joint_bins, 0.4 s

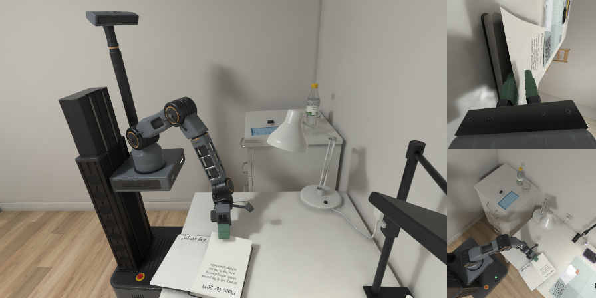R joints 29 56 101 71 -49 64, 462 -377 787, 7 -86 -51, 5 -50 86, 16. Torso joints 468. Camera 579 -1004 1435, -13 89 -43, 99 10 -9

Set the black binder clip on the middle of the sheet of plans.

124 128 130 130 126 130 42 128
